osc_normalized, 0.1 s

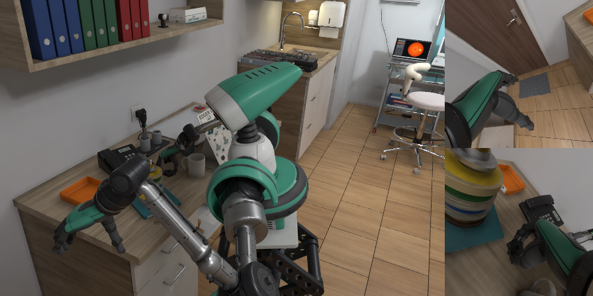R 438 -323 70, 0 1 -100, 100 0 0, 35, tips 15 20 124, 24 69 126, 6 69 126, -10 43 56, -22 42 51. L 354 480 373, 0 0 -100, -100 0 0, 96, tips 15 12 123, 21 -106 124, 4 -106 125, -13 -107 122, -28 -104 102. Base. Camera 12 1020 914, 12 -88 -46, -99 -15 3

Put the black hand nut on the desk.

[0.001, -0.009, -0.079, 0.000, 0.000, 0.000, 0.59, 0.000, 0.000, 0.000, 0.000, 0.000, 0.000, 0.000, 0.000, 0.000, 0.000, 0.000, 0.000, 0.000, 0.000, 0.000, 0.000, 0.000, 0.000, 0.000, 0.000, 0.000, -1.00, 0.000, 0.000, 0.000, 0.000, 0.000, 0.000, 0.000, 0.000, 0.000, 0.000, 0.000, 0.000, 0.000, 0.000, 0.000, 0.000, 0.000, 0.000]
